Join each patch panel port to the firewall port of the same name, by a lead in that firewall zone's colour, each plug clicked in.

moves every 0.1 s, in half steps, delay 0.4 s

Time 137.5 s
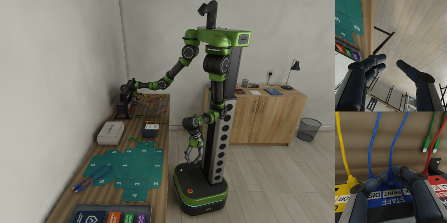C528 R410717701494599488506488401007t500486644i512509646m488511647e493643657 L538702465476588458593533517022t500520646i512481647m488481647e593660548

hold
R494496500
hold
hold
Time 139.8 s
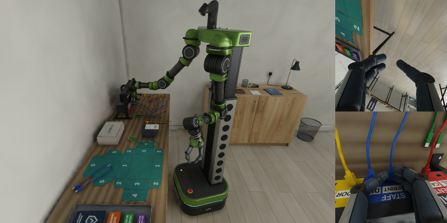C528 R407717701488599488507489401007t500486644i512510646m488511647e492643658 L538702465476588459593533517022t500520646i512481647m488481647e593660548

Rt500494501i500509501m500508500
Rt500495501i500508500m500508500
Ri500503500m500507501
R502498498t500499500m500506501
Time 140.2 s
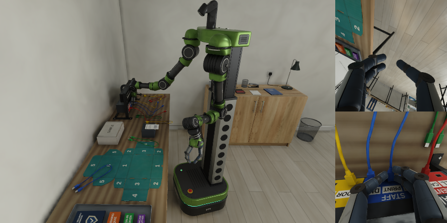C528 R407717701488599488507489401009t500485645i512511646m488512647e493644657 L538702465476588458593533517022t500520646i512481647m488481647e592660548

hold
hold
R512478501t500505500i500495500m500496500
R524458506
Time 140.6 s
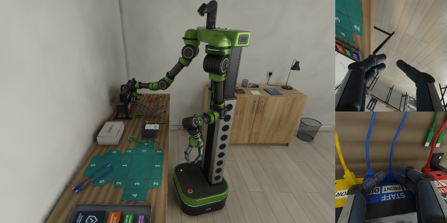C528 R407717701487598488507489401022t500480646i512520646m488519646e493644657 L537702465476588458593533517022t500520646i512481647m488481647e593660548

R547438511502502498500t500505500i500495500m500495500
R573434521504502496500t500504500i500495500m500495500
R600446535506504494500i500497500m500495500
R617460548506504494500t500502499m500498499
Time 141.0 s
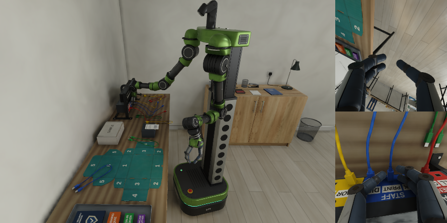C528 R407715701487598488507489401020t500482646i512517647m488520647e494644657 L537702465476588458593533517022t500520646i512481647m488481647e593660548

R626474559507504492500t500506497i500495498m500496498
R630480563507504492500t500501500i500499500m500498500
R630484567507504490500t500499501m500499501
R632486567507504490500i500502501
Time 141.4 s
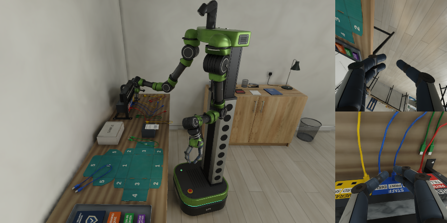C528 R419706705489599491505491401010t500486645i512513647m488514647e502650655 L538702465476588458593533517022t500520646i512481647m488481647e593660548

R630486567507504490500
R628486565507504490500
R620486562507504490500
R612488556507504492500
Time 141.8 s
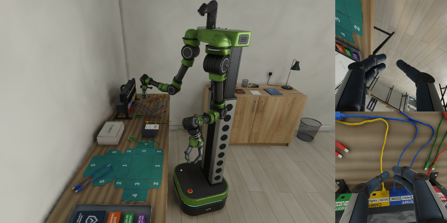C528 R439703715492600494503495400006t500488645i512511646m488512646e515656655 L538702465476588458593533517022t500520646i512481647m488481647e593660548

R597490549507504492500
R581492540504504494500
R554492528
hold
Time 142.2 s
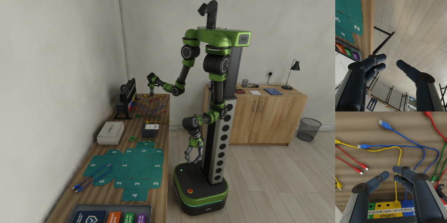C528 R459701726497600498500498400007t500487645i512512647m488512647e524659654 L538702465476588458593533517022t500520646i512481647m488481647e593660548

hold
hold
hold
B500499500
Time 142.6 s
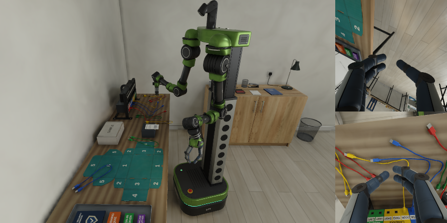C528 R471700732500600500499500400007t500487645i512512647m488512647e529660653 L538702465476588458593533517022t500520646i512481647m488481647e593660548

B498494500
B496485500
B493474500
B490463500
B487454500
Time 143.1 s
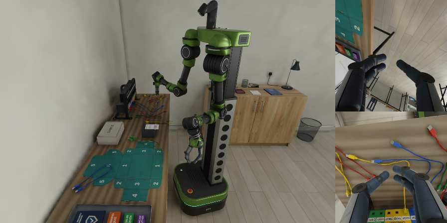C528 R471700733500600500499500400007t500487645i512512647m488512647e529661654 L537702465476588459593533517022t500520646i512481647m488481647e593660548

B485447501
B484441501
B483438501
B483437500
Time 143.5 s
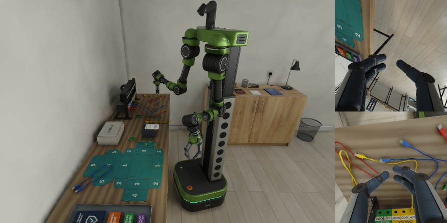C528 R472699744500600501499501400007t500487645i512512647m488512647e530661663 L538702477476588459593533517022t500520646i512481647m488481647e593660558

B483438500
B484440500
R502498498 B485445500
B487452500
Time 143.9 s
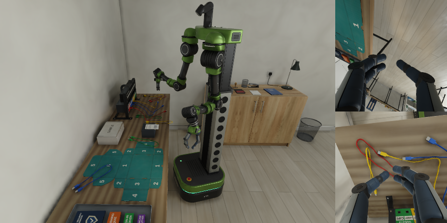C528 R472700770500600500499500400007t500487645i512512647m488512647e530661688 L539702504476588458593533517022t500520646i512481647m488481647e593660583

B489460501
B492470501
B494480500
hold
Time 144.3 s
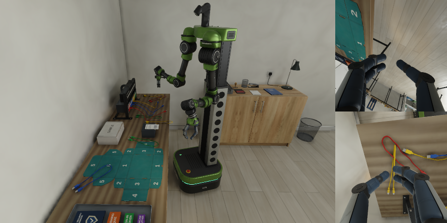C528 R472700796500600500499500400007t500487645i512512647m488512647e530661714 L539702529476588458593533517022t500520646i512481647m488481647e594660609

hold
hold
hold
hold
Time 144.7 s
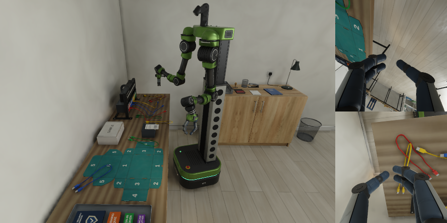C528 R473700808500600500499500400007t500487645i512512647m488512647e531661728 L540702541476588458593533517022t500520646i512481647m488481647e594660623

hold
hold
hold
hold
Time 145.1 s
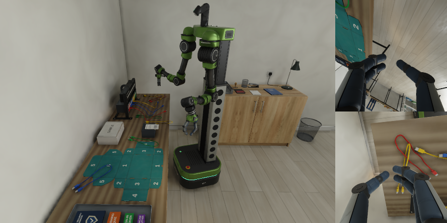C528 R473700807500600500499500400007t500487645i512512647m488512647e531661728 L540702540476588459593533517022t500520646i512481647m488481647e594660623

hold
R504518496
R504538494
R506560494
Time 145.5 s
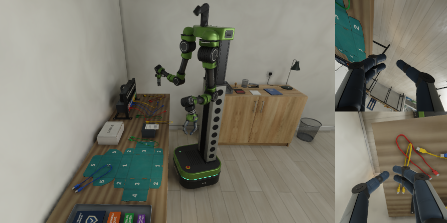C528 R473700808500600500499500400007t500487645i512512647m488512647e531660729 L540702541476588458593533517022t500520646i512481647m488481647e594660623

R504568494
R504564496
R504554498
R502536498
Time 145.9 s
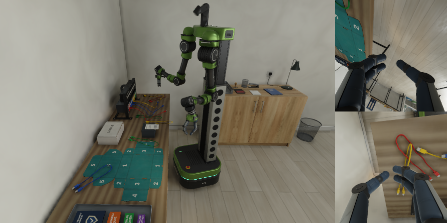C528 R473703807500600500499500400007t500487645i512512647m488512647e531661728 L540702541476588458593533517022t500520646i512481647m488481647e594660623

hold
hold
hold
hold
